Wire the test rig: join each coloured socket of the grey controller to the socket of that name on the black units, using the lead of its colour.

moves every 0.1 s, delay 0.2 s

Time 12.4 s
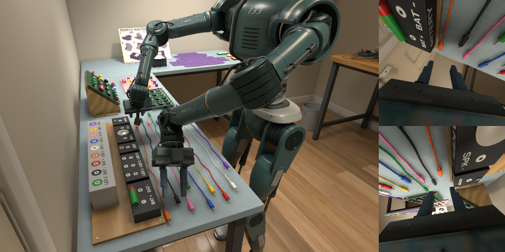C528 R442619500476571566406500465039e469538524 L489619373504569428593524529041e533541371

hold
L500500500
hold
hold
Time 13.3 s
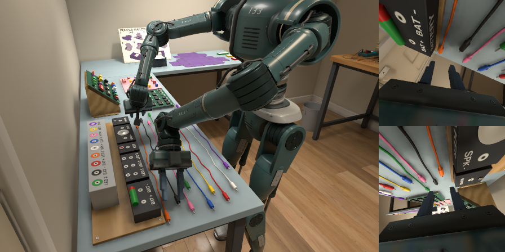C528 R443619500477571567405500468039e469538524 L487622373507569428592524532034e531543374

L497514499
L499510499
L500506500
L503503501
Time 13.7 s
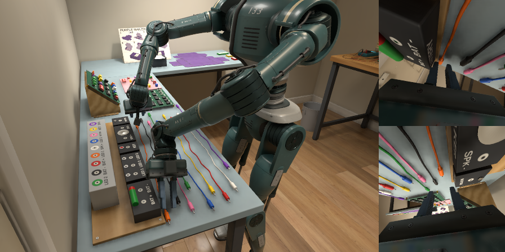C528 R442619500477571567405500468039e469538524 L484629373506569428592524531018e530548377

L505501502
L508500503
L509501503500500499500
L512501504502500495500e501497498
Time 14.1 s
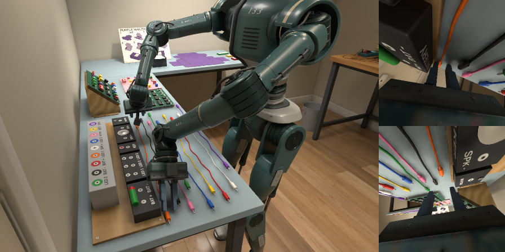C528 R442619500477571567405500468039e469538524 L485631373506569428592524531018e530549377

L513501504503500491500
L508501503502500493500
L503500501501499497500
L500493500
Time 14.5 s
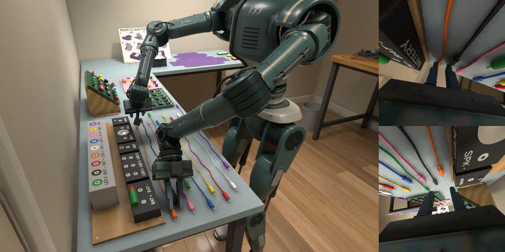C528 R442619500477571567405500468039e469538524 L489631374510569429594517531019e531548376

L498484498500500501509
L495478493498500505500
L494477488497500509500
L497485491498500507500
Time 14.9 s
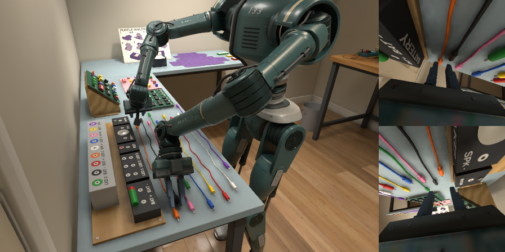C528 R442619500477571567405500468039e469538524 L490628374512570429594515531024e531546375

L499495497
hold
hold
L500500500
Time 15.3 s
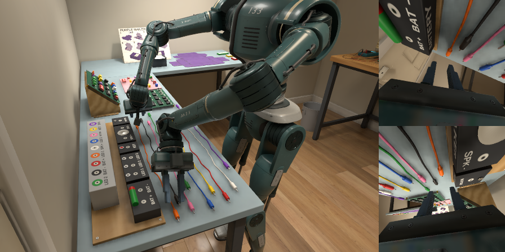C528 R442619500477571567405500468039e469538524 L489622371506569428592524531027e534542372

hold
R500501500500500500483 L500500500500500499494
R499508497 L500503500501500496500
R498516494 L501506500503499493500
R498519494 L501507499503499491500
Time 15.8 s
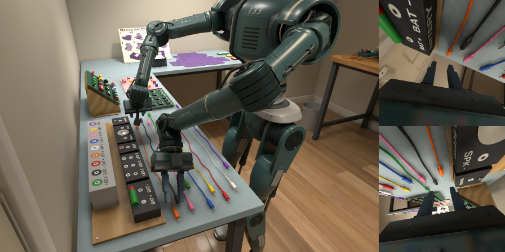C528 R442619500477571567405500468039e469538524 L488622371506569428592524531027e533542372

R499517496 L501507500503499491500
R500511499 L501507501503499492500
R500504500 L501507500503499493500
L501506499502500494500
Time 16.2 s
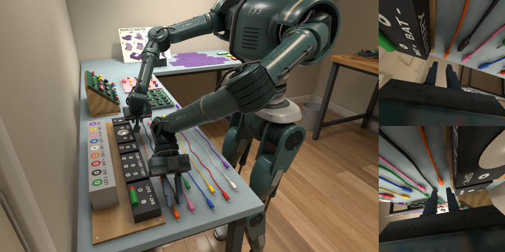C528 R442625498477571567405500468022e471544520 L489624371515570430594513532021e531544374

R500500500 L500507500502500495500
R500504500 L500509501501500497500
R500509500 L500510500
R500510500 L500509499
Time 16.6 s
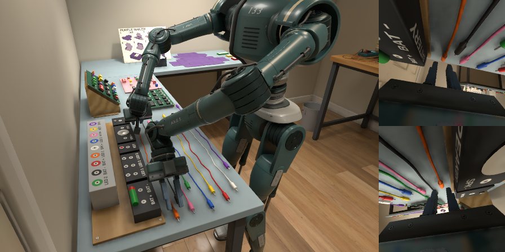C528 R442627498477571567405500468022e471544520 L489628371523571433594501534021e530546377

R500509500 L500508500500500500500
R500508500 L500508501e497502504
R500507500 L500507500
L500504500
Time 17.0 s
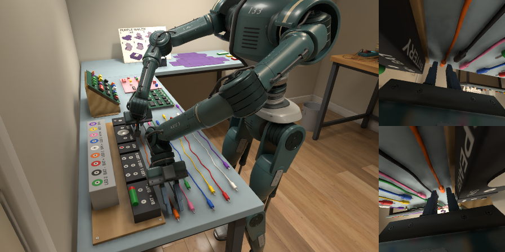C528 R441631498477571567405500468022e472547518 L489632371524570433594500534021e529549378

R500503500
hold
R500503500500500500478 L500503499501500499479
hold
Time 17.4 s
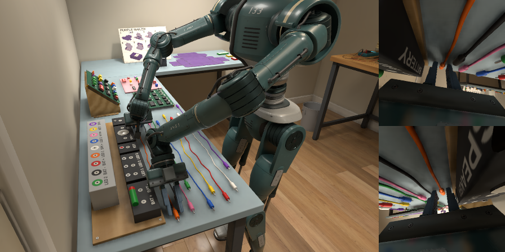C528 R441632498477571567405500468023e472548518 L489633371524570433594501534021e528549379

hold
hold
hold
hold
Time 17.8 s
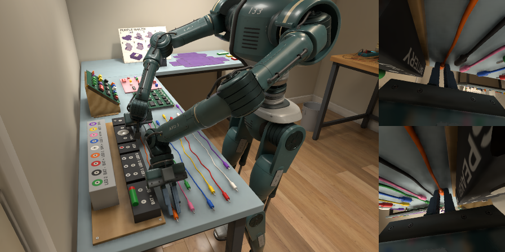C528 R441632498477570567405500468011e472548518 L488633371524570433594500534011e528549379

R500493500 L502493501
R500482500 L502481501501500500500
R500466499497502500500 L500466500502498502500
R501457498494504500500e489467519 L500457501505495504500
R500453497488507500500e489463528 L500453502511491508500
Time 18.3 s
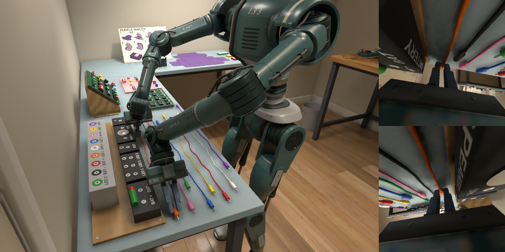C528 R441629498477571567405500468011e471546519 L489629371524571433594500534011e529547377

R499454496484510500500e491465533 L499453503515488512500
R496456494482512500500 L498456503517486513500e529475475
R494460491481512501500 L497460503517486513500e527478480
R491464487480512501500 L494464504518486513500
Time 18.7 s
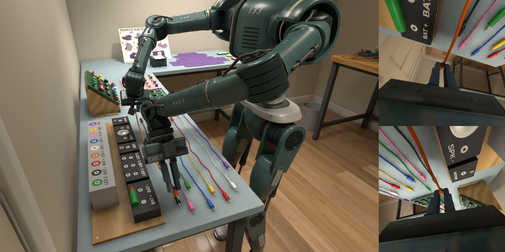C528 R442609497482581556403494477011e467531531 L489610372522582448589505545011e537535367

R490468484481512500500 L492469506518486513500
R489470479481511500500 L490471507517486514500
R488475475481511501500 L488474509517486514500
R488478471481512501500 L486477511518486513500
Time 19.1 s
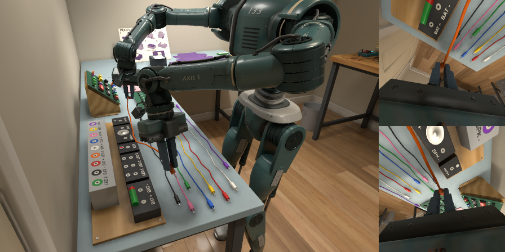C528 R439593491489594533401489497011e467523542 L487594374512596476577506564011e549528359

R488481467481512501500 L485481512518487513500
R488484462480511501500 L484485514517487514500
R489487458480511501500 L482487517517486514500
R490491455481512501500 L481490519518486513500
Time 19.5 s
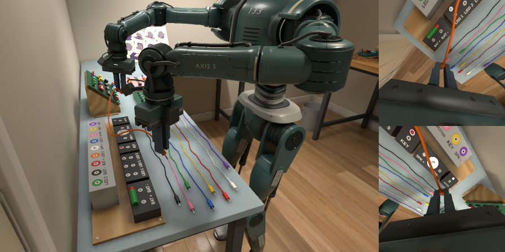C528 R434583479491599507402490518011e467521545 L481583379494600503561501579011e556527356

R491494453481512501500e499507486 L480493519518486513500
R492497450480511501500e499507485 L480496521517486514500
R494498447480511502500 L479498523517487514500e510508498
R495501444481510503500 L478500524513489514500
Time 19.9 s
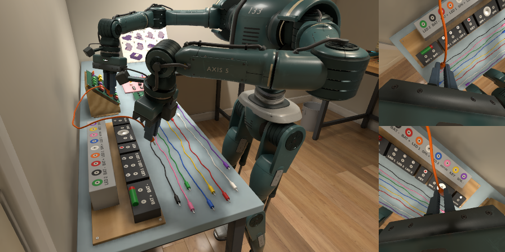C528 R429578460489597480407497536011e467524540 L473578387472592526544489589011e562530354

R495502440482507505500 L477501524508491514500
R496503440485504506500 L478502524501495512500
R498503445489501508500 L480504521495498510500
R499509458492500508500 L486514516493500508500
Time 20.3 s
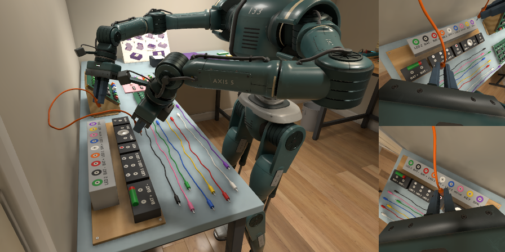C528 R426578436480587455413505549011e467529529 L464578397449578536532479592011e564533354

R499518473493500508500 L491526510493500507500
R499529486493500508500e503517495 L495540504493500507500
R499536495493500507500e503521504 L498551500493500506500
R500535499495500505500e503520503 L499551499495500504500
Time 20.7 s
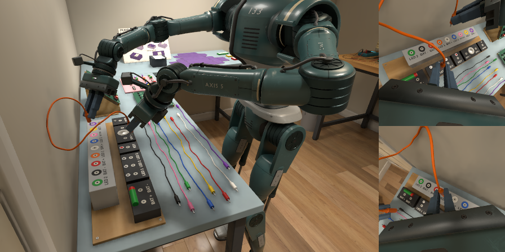C528 R425582417471578444413503549011e469535517 L457584404439573529533491594011e559537356

R501530500e504516500 L500543499497500503500
R501522500e504511498 L501532499
R500516501e503508498 L501523499
R500510500 L500514500
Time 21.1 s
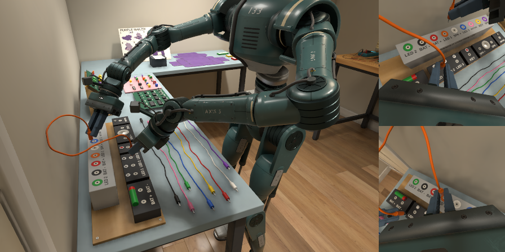C528 R425596415465571439413500549011e471543518 L456605404434571524534500594011e558546358

R500506500 L500509500
R500503500 L500504500
L500502500
hold
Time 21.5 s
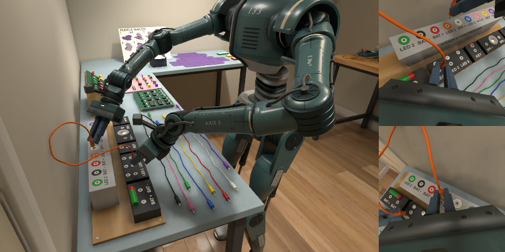C528 R425601415465571439413500549011e472545517 L456612404433571523534500594011e557549359

hold
hold
R501504499 L500503499
R502508499 L500507499
R501510499 L500509499
